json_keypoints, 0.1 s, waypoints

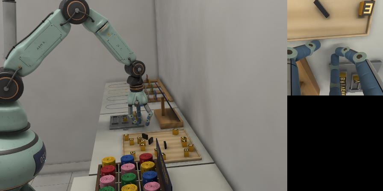R 463 174 857, 1 2 -100, -82 57 1, 23, tips 0 -41 147, 8 5 147, -8 4 146. Base. Camera 403 -1138 1326, 6 96 -25, 99 -8 -6
{"arm": {"points": [462.1, 171.5, 977.3, 480.8, 161.9, 857.2, 445.5, 186.5, 857.5], "thumb": [0.0, -41.2, 146.6], "index": [7.7, 4.5, 147.2], "middle": [-7.5, 3.9, 146.4]}, "base": [0.0, 0.0, 0.000]}

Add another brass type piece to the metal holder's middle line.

{"arm": {"points": [479.6, 141.7, 977.2, 496.8, 128.7, 857.2, 465.4, 157.8, 857.2], "thumb": [0.0, -40.4, 146.5], "index": [8.2, 5.1, 147.6], "middle": [-7.4, 3.9, 146.2]}, "base": [0.3, -0.5, 0.000]}
